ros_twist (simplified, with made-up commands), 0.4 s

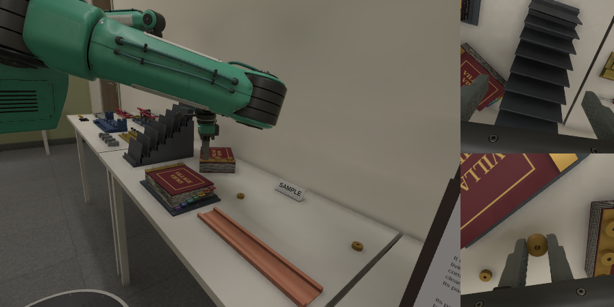R 551 -128 109, 1 0 -100, 54 84 1, 23. L 543 198 363, 0 0 -100, 0 100 0, 110. Base. Camera 7 -773 395, 69 66 -31, 70 -71 6

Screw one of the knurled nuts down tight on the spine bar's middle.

right_twist: {linear: {x: -0.161, y: 0.140, z: 0.013}, angular: {x: -0.01, y: 0.01, z: 1.36}}
right_gripper: {position: 0.000}
left_twist: {linear: {x: 0.000, y: 0.001, z: 0.000}, angular: {x: 0.00, y: 0.00, z: 0.00}}
left_gripper: {position: 0.110}
cmd_vel: {linear: {x: 0.000, y: 0.000}, angular: {z: 0.000}}
